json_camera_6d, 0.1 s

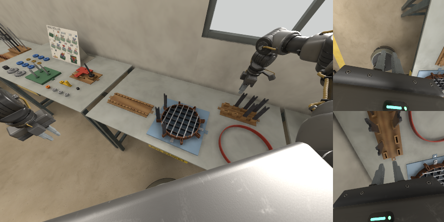R 462 -129 720, 0 60 80, -44 72 -55, 24. L -493 107 507, 0 60 80, 63 -62 47, 18. Base. Head -15 53. Camera 692, 0 -60 -80
{"right": {"position": [0.462, -0.129, 0.720], "rotation": [0.900, 0.349, -0.260, -0.436, 0.716, -0.545], "gripper": 0.024}, "left": {"position": [-0.493, 0.107, 0.507], "rotation": [-0.779, -0.499, 0.380, 0.627, -0.623, 0.468], "gripper": 0.018}, "base": [0.000, 0.000, 0.000], "head": [-0.262, 0.925]}

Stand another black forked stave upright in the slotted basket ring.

{"right": {"position": [0.498, -0.130, 0.722], "rotation": [0.911, 0.326, -0.252, -0.412, 0.727, -0.549], "gripper": 0.024}, "left": {"position": [-0.493, 0.107, 0.507], "rotation": [-0.779, -0.499, 0.380, 0.627, -0.622, 0.468], "gripper": 0.018}, "base": [0.000, 0.000, 0.000], "head": [-0.262, 0.925]}
